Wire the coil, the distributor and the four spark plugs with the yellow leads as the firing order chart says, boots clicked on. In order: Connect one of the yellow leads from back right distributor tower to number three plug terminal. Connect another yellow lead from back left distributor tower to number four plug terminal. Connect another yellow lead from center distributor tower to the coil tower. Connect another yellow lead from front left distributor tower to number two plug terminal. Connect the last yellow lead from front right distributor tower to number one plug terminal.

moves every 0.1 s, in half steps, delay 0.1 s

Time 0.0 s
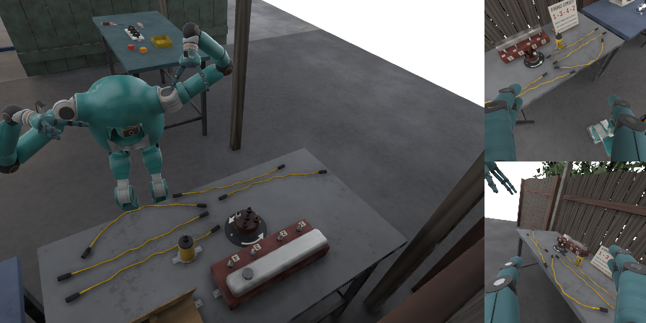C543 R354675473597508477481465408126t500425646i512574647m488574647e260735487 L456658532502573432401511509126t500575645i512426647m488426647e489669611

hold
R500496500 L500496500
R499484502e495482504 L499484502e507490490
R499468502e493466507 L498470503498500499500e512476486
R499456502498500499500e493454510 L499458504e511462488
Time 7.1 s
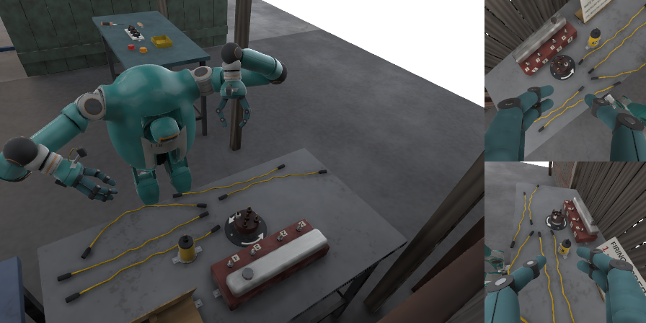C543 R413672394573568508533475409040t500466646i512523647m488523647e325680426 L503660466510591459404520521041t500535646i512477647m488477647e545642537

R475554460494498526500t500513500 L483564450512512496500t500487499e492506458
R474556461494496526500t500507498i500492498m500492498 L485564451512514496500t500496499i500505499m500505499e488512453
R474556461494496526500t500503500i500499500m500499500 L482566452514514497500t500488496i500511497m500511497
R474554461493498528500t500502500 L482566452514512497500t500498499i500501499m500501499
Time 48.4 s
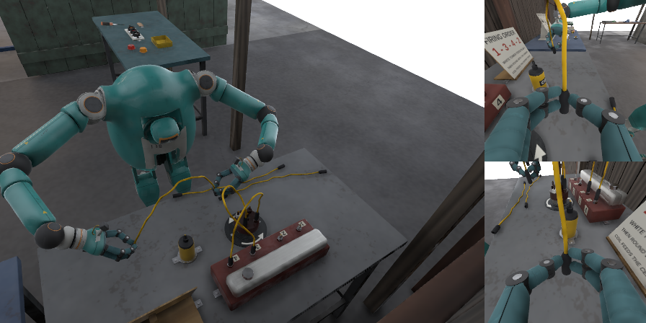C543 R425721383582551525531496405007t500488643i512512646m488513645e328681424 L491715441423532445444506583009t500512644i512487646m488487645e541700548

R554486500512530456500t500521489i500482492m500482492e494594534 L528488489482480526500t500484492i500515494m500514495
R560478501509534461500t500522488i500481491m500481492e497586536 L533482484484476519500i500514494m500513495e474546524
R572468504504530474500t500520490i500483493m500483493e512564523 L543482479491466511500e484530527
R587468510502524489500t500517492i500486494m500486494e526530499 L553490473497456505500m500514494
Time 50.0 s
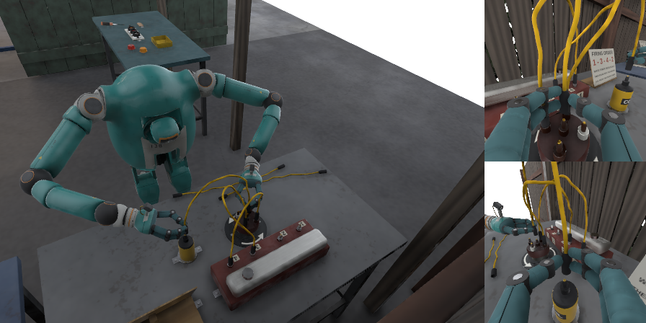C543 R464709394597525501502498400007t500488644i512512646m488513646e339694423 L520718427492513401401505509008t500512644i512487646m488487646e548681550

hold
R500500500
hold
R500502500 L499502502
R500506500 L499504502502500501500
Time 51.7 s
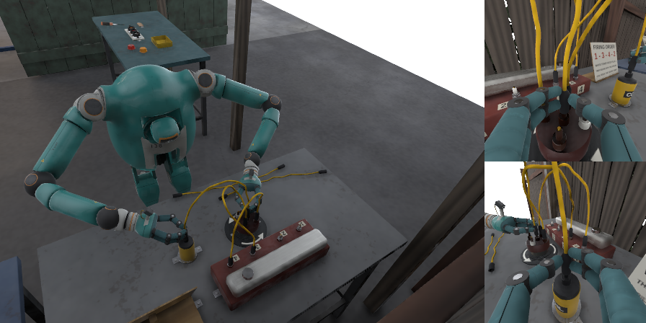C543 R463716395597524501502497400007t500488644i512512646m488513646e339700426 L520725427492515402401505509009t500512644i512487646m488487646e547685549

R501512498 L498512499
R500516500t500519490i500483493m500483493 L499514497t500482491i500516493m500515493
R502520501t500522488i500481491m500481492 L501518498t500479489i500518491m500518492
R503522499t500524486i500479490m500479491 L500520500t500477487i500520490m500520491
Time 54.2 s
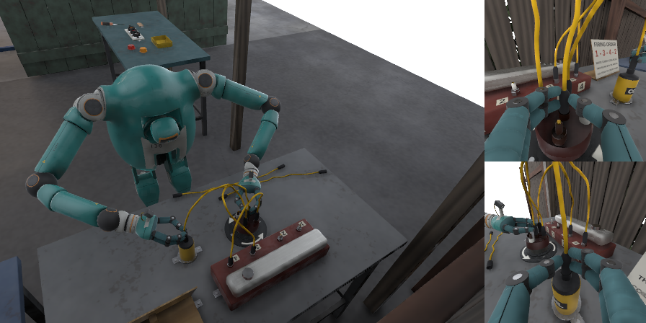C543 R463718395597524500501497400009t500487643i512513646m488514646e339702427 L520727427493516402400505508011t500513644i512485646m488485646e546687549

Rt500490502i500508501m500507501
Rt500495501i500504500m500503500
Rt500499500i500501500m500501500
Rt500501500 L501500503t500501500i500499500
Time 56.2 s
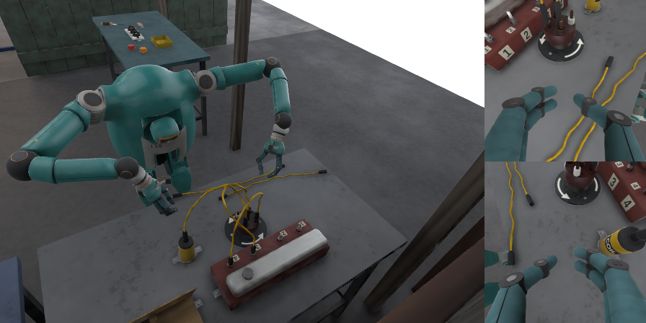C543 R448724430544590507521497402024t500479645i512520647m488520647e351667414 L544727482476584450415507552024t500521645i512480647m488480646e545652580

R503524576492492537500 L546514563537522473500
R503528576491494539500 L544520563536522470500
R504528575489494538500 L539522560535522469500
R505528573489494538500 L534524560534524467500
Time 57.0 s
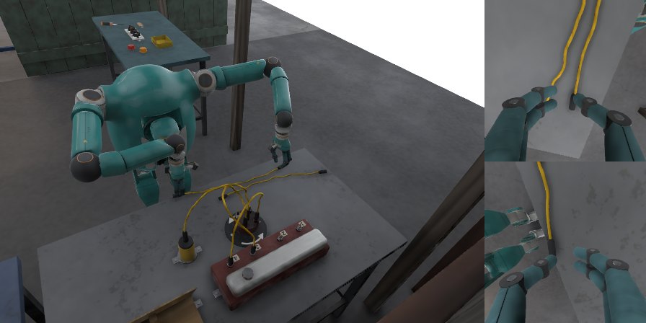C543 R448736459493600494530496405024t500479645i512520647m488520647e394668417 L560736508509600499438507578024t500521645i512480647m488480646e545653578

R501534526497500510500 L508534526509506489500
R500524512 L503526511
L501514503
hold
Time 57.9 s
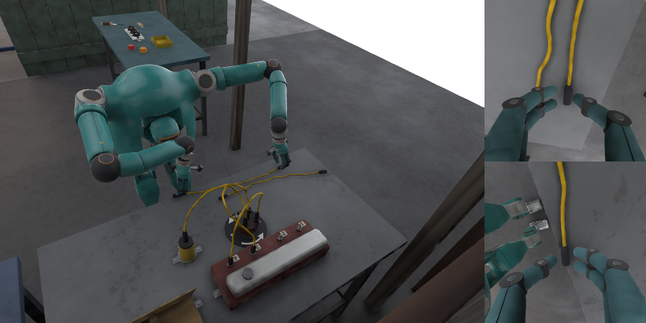C543 R448743465484598491530496405023t500480645i512520646m488520646e402672421 L563744514518598505443507582024t500521645i512480647m488480646e546655579

R498508499501500498500t500507498i500494499m500494499 L501508505498502499500
R497508498t500499500i500501500m500501500 L501508505
R497508498t500498501i500501501m500501501 L500508504
R497508498500498500500i500502501m500502501 L501506503
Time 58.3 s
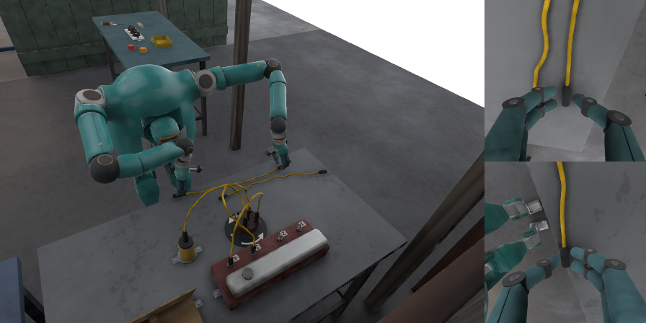C543 R448745465485599492530497405019t500482645i512518646m488518646e401673421 L563746515519598504444507582024t500521645i512480647m488480646e545655579

R498510499 L501508503499500502500
R498512499 L502510501
R500512500 L500512500
R500510500 L498512499
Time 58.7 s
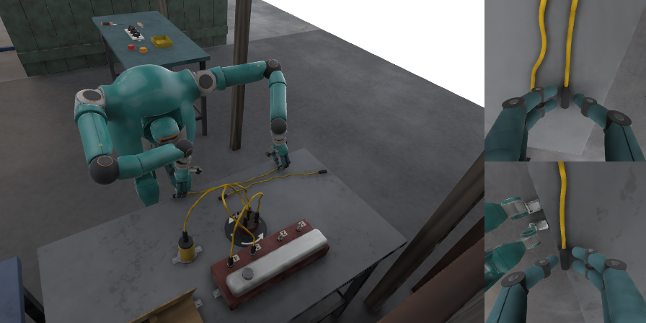C543 R447747464485599492531497405021t500481646i512518647m488518647e401675421 L563748515518598503444507582024t500521645i512480647m488480646e545656579

R502510501 L500512500
R502512501 L500512500
R500510500 L500510500
R498510499t500501500i500499500m500499500 L500508500t500497500i500503500m500503500
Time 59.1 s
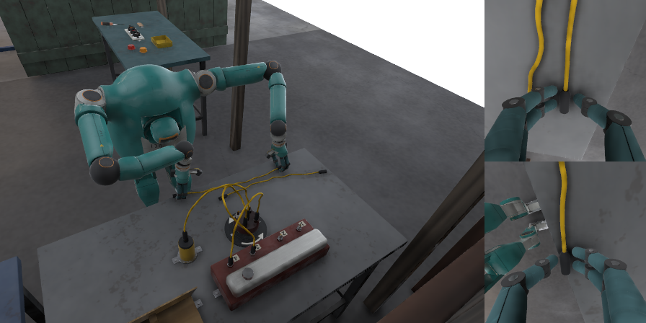C543 R447749465485599492531497405021t500481646i512518647m488518647e401676421 L563750515518598503444507582024t500521645i512480647m488480646e546657579

R500510500i500498500m500498500 L500512500t500494498i500506498m500505498
R500512500 L501516498t500484494i500513495m500512496
R499512502t500504500i500496500m500495500 Lt500482493i500514495m500514495
R503500499500500500500t500505500m500494500 L503502499t500479490i500517493m500517493
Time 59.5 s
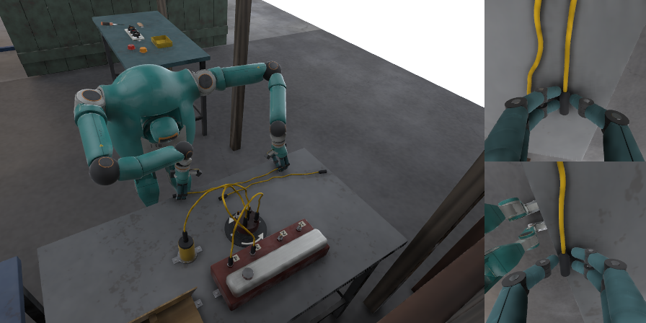C543 R447750464486599491531496405017t500482646i512517646m488516647e401676421 L563750515518598503444508582010t500513642i512487644m488486645e546657579

Rt500505500i500497501m500494500 Lt500480490i500517494m500518493
Rt500500499i500496501m500499500 Lt500479490i500518493m500519492
Rt500500499i500496500m500500499 Lt500479489
Ri500495500 Lt500478489i500518492
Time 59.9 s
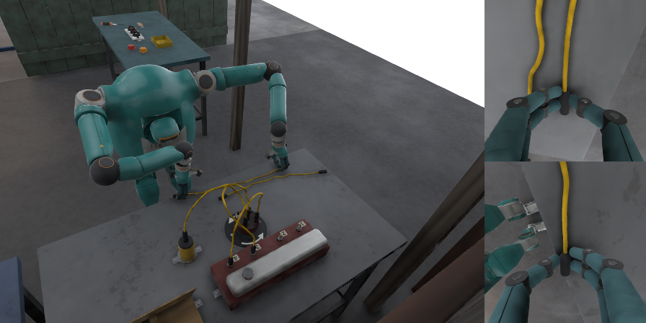C543 R448749464486599491530495405014t500484646i512514647m488514648e401676421 L563750515518598503444508582008t500512642i512488645m488487645e546657579

Ri500495500
Ri500499500m500498499
Rt500512495i500492496m500490496
Rt500522489i500484492m500482492
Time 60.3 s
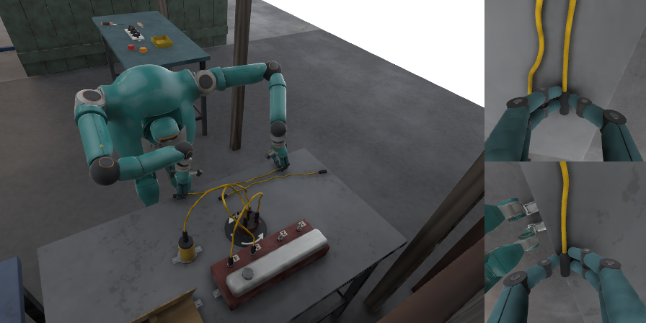C543 R448749464486599491531495405011t500484645i512512646m488513646e401676421 L563750515518598503444508582008t500512643i512488645m488487645e546657579

Rt500528484i500479489m500478489
Rt500527485m500478490
Rt500520490i500484493m500483493
R500496500t500518492i500486494m500485494 L500494500
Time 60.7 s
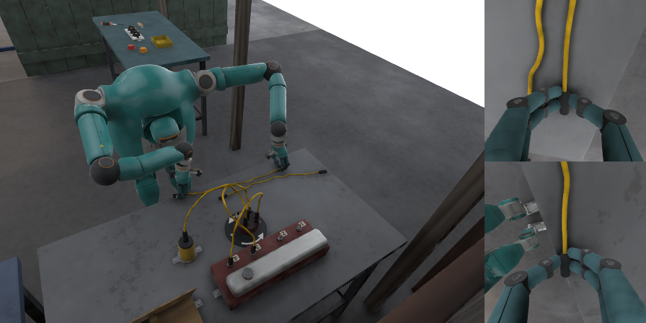C543 R448750464486599491531496405009t500486644i512511646m488513646e401676421 L563750515518598503444508582008t500512643i512488645m488487645e546657579

R500486500 L498484499
R503470499501500494500 L497464489497500505500t500481490i500517493m500517493
R507454497504502486500 L494448478493500512500t500486493i500513495m500513495
R509446496507506476500 L490442466487500522500
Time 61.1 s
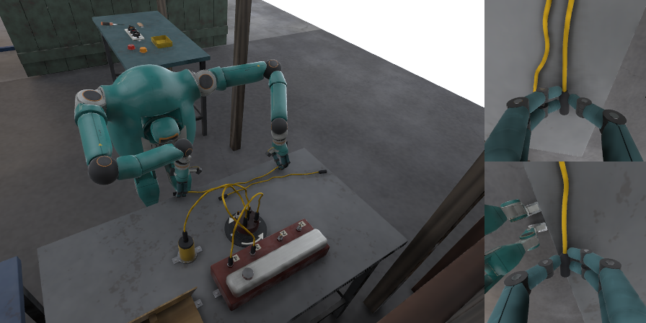C543 R449743464491599492530495405009t500486644i512511646m488513646e399673420 L562743513514599501444507582008t500512643i512487645m488486645e545654580

R510446494511510467500 L490448459479498532500
R512450496513510459500 L489454452476496537500
R513454494512508456500 L488456446473494537500
R514456492509504457500 L484460441472492535500
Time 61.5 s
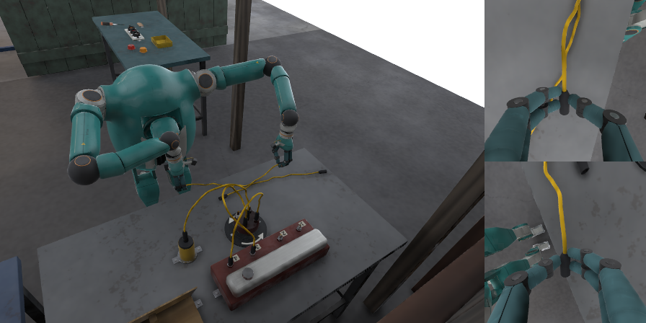C543 R452733463519598500522496403009t500486644i512511646m488513646e384670415 L559733502489598484439506579008t500512643i512487645m488486645e545652580

R514458492507500460500 L484466441473492533500
R513466494508498467500 L485474451479494527500
R510478494504496477500 L492482467486494520500
R505490496503498488500 L494490483492496509500
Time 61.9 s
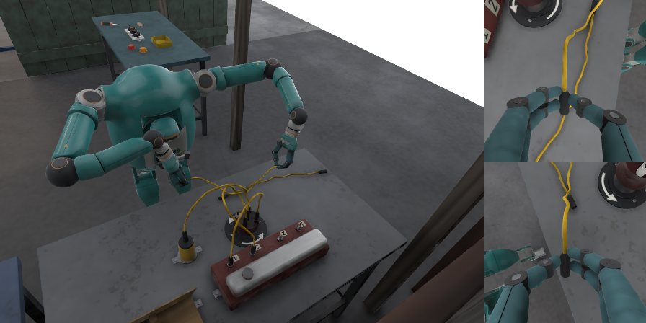C543 R455725462542591505522495403009t500486644i512511646m488513646e372671413 L556726492472591468434506575008t500512643i512487645m488486645e546655578

R503496499
hold
hold
L500502500
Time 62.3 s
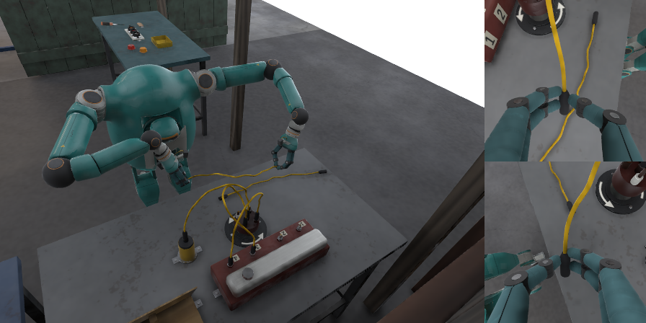C543 R455724462544590506522495403009t500486644i512511646m488513646e371671413 L556726491471590467434506574008t500512643i512487645m488486645e546655578

hold
hold
L500502500
hold
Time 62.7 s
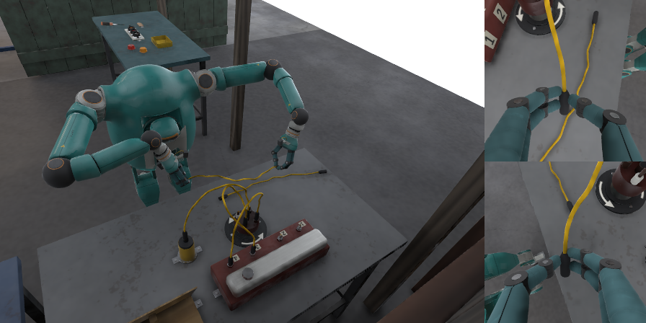C543 R455725462543590506522495403009t500486644i512511646m488513646e371671413 L556726491471590467434506574008t500512643i512487645m488486645e546655578

L500502500
hold
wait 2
B500501500
B500504500
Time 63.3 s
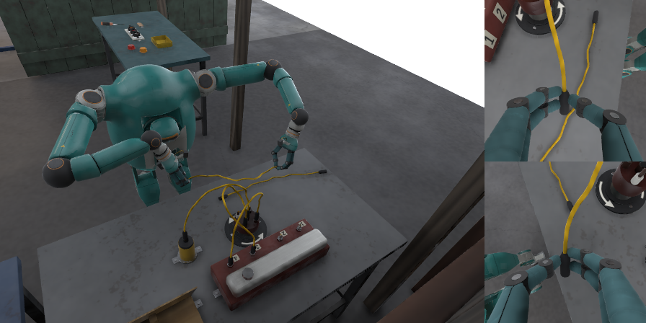C543 R455725462543590506522496403009t500486644i512511646m488513646e371671413 L556726491471590467434506574008t500512643i512487645m488486645e546655578

R500500500 B500510500
B500516500
B500522500
B500526500
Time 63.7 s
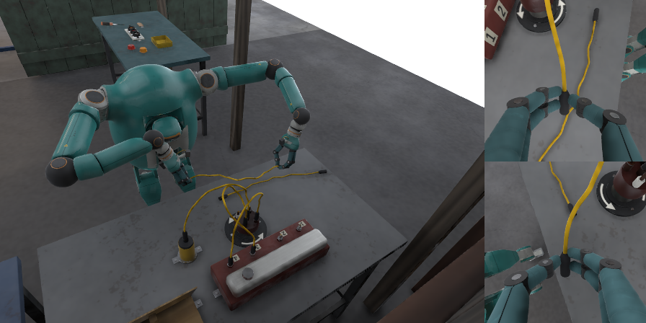C543 R459725464544590506522496403009t500486644i512511646m488513646e376671416 L560726493471590467434506574008t500512643i512487645m488486645e551655581

B500530500
B500533500
B501535500
B501536499
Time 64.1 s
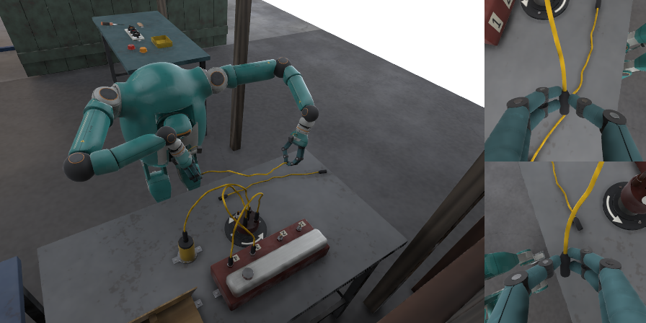C543 R471725471543590506522496403009t500486644i512511646m488513646e388671423 L571726500471590467434506574008t500512643i512487645m488486645e563655588

B500535499
B500534500
B500532500
B500529500
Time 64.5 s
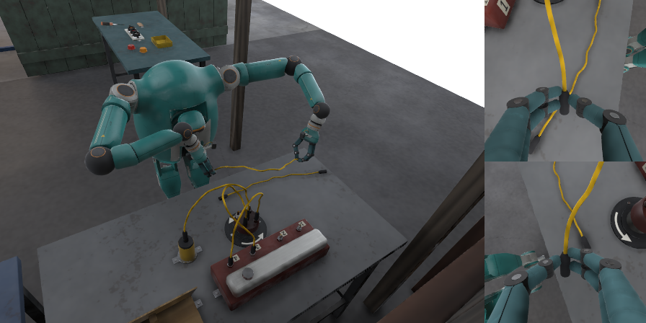C543 R483725478543590506522496403009t500486644i512511646m488513646e398671429 L583727507471590467434506575008t500512643i512487645m488486645e573655593

B500525500
B500520500
B500514500
B500508500
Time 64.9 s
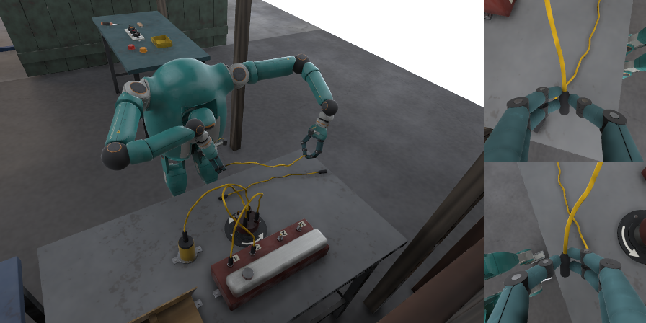C543 R493725484543590506522495403009t500486644i512511646m488513646e408671435 L593727513471590467434506575008t500512643i512487645m488486645e584655600

hold
hold
R502494497502498492500 L495494488495498504500
R506486494503496483500 L492488474488496512500
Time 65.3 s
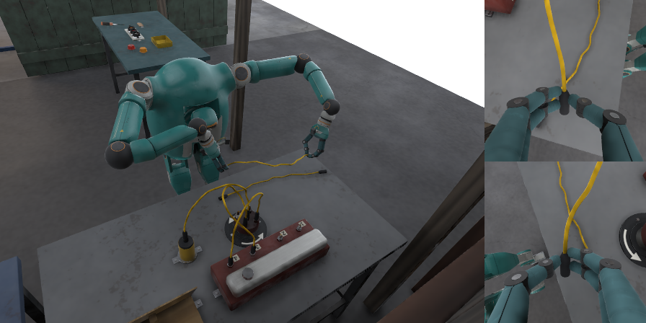C543 R494725484543590506522496403009t500486644i512511646m488513646e409671436 L594726513471590467434506575008t500512643i512487645m488486645e585655600

R511474490505492473500 L485480454481494521500
R516464484508486463500 L479474437474492529500
R520462482511484458500 L474470422470490531500
R521462480514484457500t500520490i500485493m500483493 L473472416467490532500
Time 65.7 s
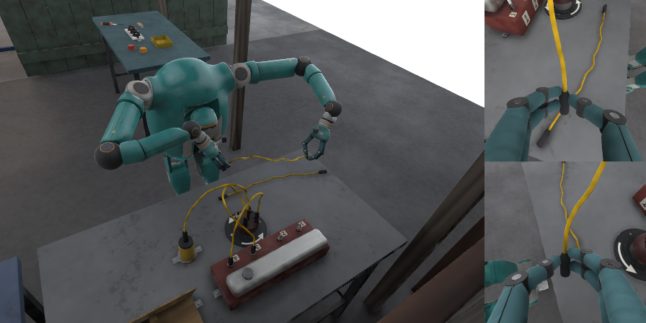C543 R497718482562577514528495404009t500486644i512511646m488513646e394674437 L590722502459577451429506570008t500512643i512487645m488486645e586661596

R522464478514486457500t500518492i500486494m500484494 L471474415465490531500
R523466474514490457500 L471476415465488531500t500484492i500514494m500514494e503568476
R523468474514494457500t500518491 L469478414465488531500t500485494i500513495m500513495e496592475
R523472474515496455500t500520490i500484493m500483492 L468482416465490528500t500484492i500514494m500514494e488612470
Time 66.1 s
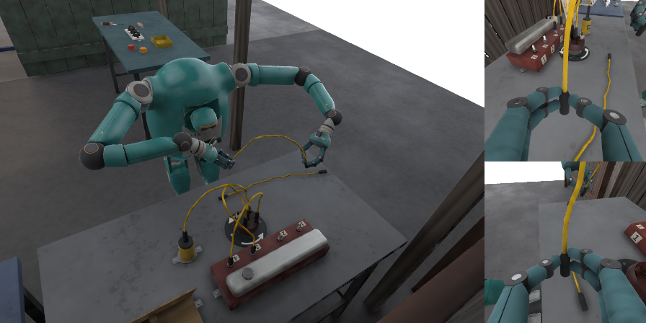C543 R503710478581552528535495407009t500486645i512511646m488512646e383678439 L584716483449552431422505562008t500512643i512487645m488486645e587676590

R521474473514498457500t500519491i500486494m500484493 L471484420464490525500t500485493i500514495m500514495e478614463
R520478470514502462500t500521490i500484493m500483492e486542515 L470486422467488524500e468612456
R522478467512508465500t500519491i500486494m500484493e493562519 L468486413473486519500t500484492e464598446
R526480464510514471500t500521490i500484493m500483492e502552513 L462490403478484513500m500515494
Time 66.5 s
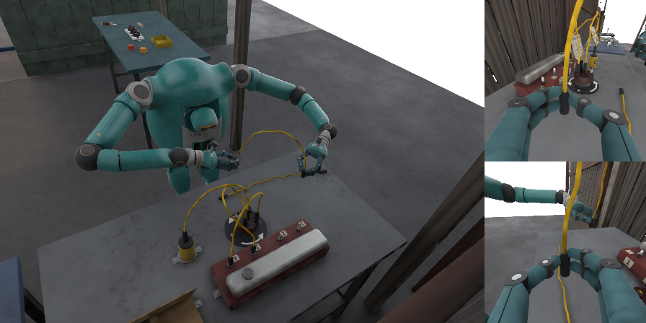C543 R508704472592523532534494406009t500486644i512511646m488512646e380686442 L577711464448523418416505554008t500512643i512487646m488486646e581699581

R524478475505514480500t500519491i500486494m500484493e518482490 L465486414486486508500t500484493m500514494
R517488480501516491500e526412471 L474494438493490503500t500482491i500516493m500516493
R511492478499518497500e528398472 L480496455498492499500t500481491i500517493m500517493
R510496476500518500500e526422483 L482496459500492500500t500484493i500514494m500514494
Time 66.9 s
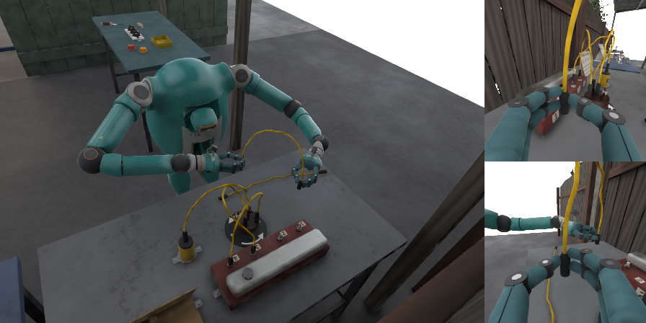C543 R512700466597511521522494403009t500486644i512511646m488512646e385674439 L571709448455513412411505546008t500512643i512487646m488486646e578704571

R510496480502516501500e526446488 L481498458502490501500
R514494473502524501500e537446489 L475498441500488500500
R521496461500540500500 L462502419500484500500
R523500449500552500500 L457500407500478500500t500482491i500516493m500516493
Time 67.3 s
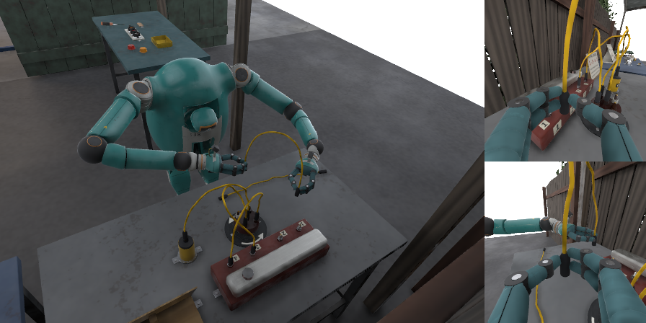C543 R515699460599511505505495400009t500486644i512511646m488512646e393662436 L566709436462513409408505539008t500512644i512487646m488487646e577703561

R519512444501556503500t500521489i500483492m500482492 L456508409502476501500t500480489i500518492m500518492
R516518446502556501500t500524487i500481491m500480490 L458512417502478501500t500477488i500520491m500520491
R514522453500552500500t500526485i500479490m500478489e577512499 L464514432500480500500t500476486i500521490m500521490
R511528458500550500500e584514503 L470516445500480500500t500476487e502406427
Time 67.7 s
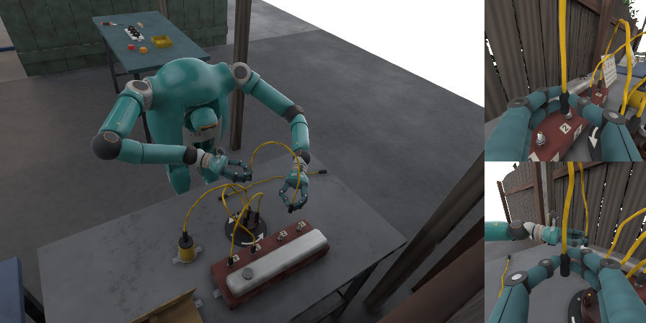C543 R519702447593512465466495406008t500486644i512511646m488512646e408662435 L556710417476513404403505524008t500512644i512488646m488487646e576693546

R513532459501550498500e590516509 L476520451503480499500e491412425
R510544459503548499500t500526486e587524514 L482528457503480499500e477446433
R507548465501538498500e564536514 L482536468501484498500e473486451
R502548473500524500500e536540510 L487532478501490498500t500480490i500518493m500518493
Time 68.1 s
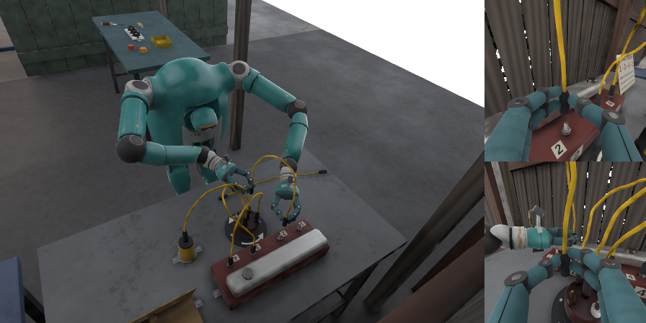C543 R521710438576512436436495423008t500486644i512511646m488512646e424667438 L551715407490513401401505511008t500512643i512488646m488487646e572682532

R499540486t500522489i500483492m500481492e515532506 L493526489t500484492i500514494m500514494
R500524496t500518492i500486494m500485494 L496514495
Li500515494m500515494
Rm500484493
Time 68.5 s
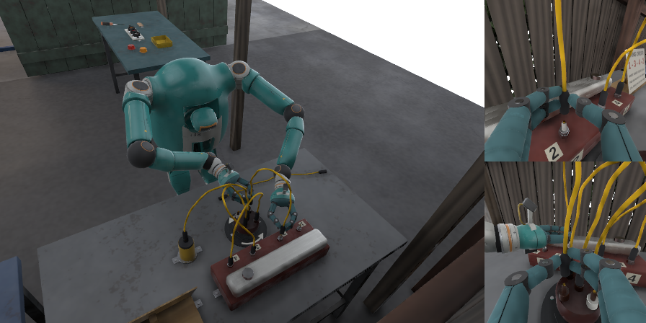C543 R521717435571511431431495428009t500486644i512511646m488512646e426672438 L550719405493513401400505508008t500512643i512487646m488487646e570684530

hold
R500500500
hold
hold
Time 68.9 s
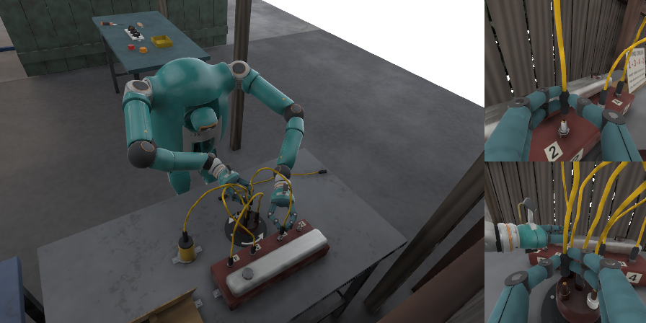C543 R521717435571512431431495428009t500486645i512511646m488512646e426672438 L550720405493514401400505508008t500512643i512487646m488487646e570684530

L500498500
hold
L500498500
hold
hold
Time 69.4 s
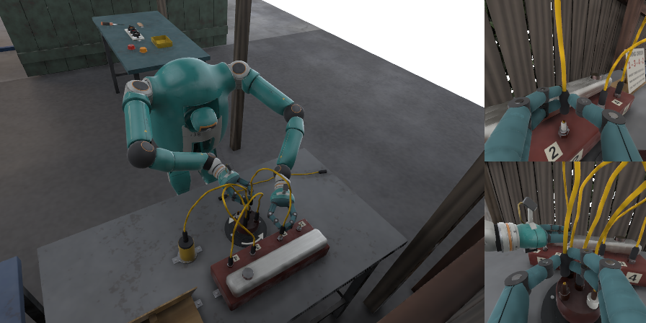C543 R521717435571512431431495428009t500486645i512511646m488512646e426672438 L550719405493514401400505508008t500512643i512487646m488487646e570683530

hold
R500504500 L502504501
R500506500 L501506503502500501500
R499508502503500499500 L501508503
R499508502 L502508501
